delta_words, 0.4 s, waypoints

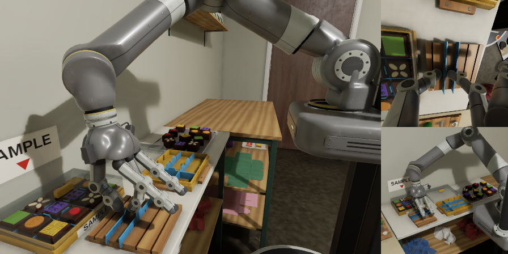R -144 287 401, 17 98 -5, 95 -17 -26, 12, tips 0 -19 176, 30 124 157, 0 16 178, -30 125 157. Camera 336, 0 28 96, 100 0 0

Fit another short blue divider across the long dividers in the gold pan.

R down 6 tipaway 0 close 12t500506500i500500499m500494500r500499501
